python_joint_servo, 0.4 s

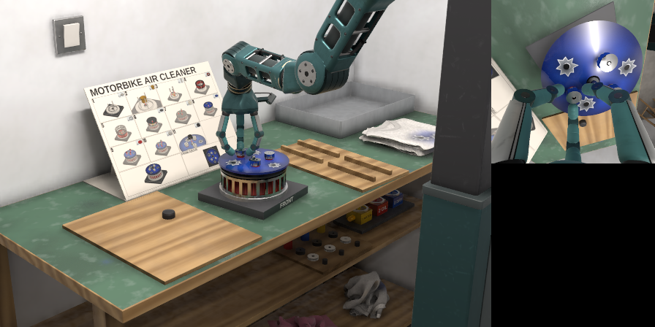R joints 8 25 68 -22 -69 -135, 541 -90 922, -9 10 -99, -65 75 13, 33, tips 0 -25 152, 22 13 153, -21 12 152. Torso joints 841. Base. Camera -610 1197 1541, 62 -70 -36, -75 -66 0
arm.servo_j([0.134, 0.434, 1.195, -0.390, -1.209, -2.365])
arm.gripper.move(0.033)
arm.move_thumb(0.000, -0.025, 0.152)
arm.move_index(0.022, 0.013, 0.153)
arm.move_middle(-0.021, 0.012, 0.152)
torso.move(0.841)
base.move(0.000, 0.000, 0.000)

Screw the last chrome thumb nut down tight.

arm.servo_j([0.177, 0.393, 1.252, -0.091, -1.075, -2.973])
arm.move_index(0.023, 0.013, 0.153)
